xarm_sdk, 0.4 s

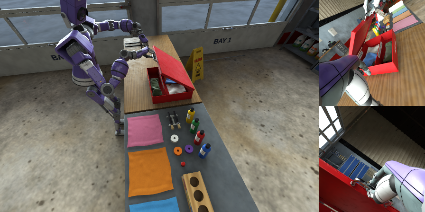R 525 -153 1182, 78 0 -63, 63 0 78, 0, tips 16 45 122, 22 53 124, 5 51 124, -12 54 122. L 482 218 1062, 5 -9 -99, -50 86 -10, 53, tips 15 0 125, 15 -94 125, 6 -43 75, -10 -40 66. Base. Camera 403 -1125 1734, 10 64 -76, 98 -18 -2
right.set_servo_cartesian([525.1, -152.7, 1181.6, 128.9, 0.1, 89.8])
right.set_gripper_position(0)
right.move_thumb(16.0, 44.9, 122.0)
right.move_index(22.0, 52.8, 124.3)
right.move_middle(5.0, 50.7, 123.6)
right.move_ring(-12.2, 53.8, 122.1)
left.set_servo_cartesian([482.1, 217.7, 1062.0, -174.1, -0.1, -149.8])
left.set_gripper_position(470)
left.move_thumb(15.3, -0.5, 124.8)
left.move_index(14.7, -93.7, 125.2)
left.move_middle(6.3, -43.4, 74.5)
left.move_ring(-10.0, -40.0, 66.1)
base.move(0.0, 0.0, 0.0)

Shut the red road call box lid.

right.set_servo_cartesian([503.8, -153.6, 1153.5, 128.2, 0.1, 89.8])
right.move_thumb(18.8, 66.3, 111.3)
right.move_index(19.6, 37.1, 117.3)
right.move_middle(5.0, 45.7, 121.6)
right.move_ring(-11.9, 51.3, 121.1)
left.set_servo_cartesian([481.7, 217.7, 1062.5, -174.1, -0.1, -149.8])
left.move_thumb(15.1, -0.1, 125.1)
left.move_middle(6.3, -43.2, 74.5)
left.move_ring(-10.0, -40.0, 66.2)
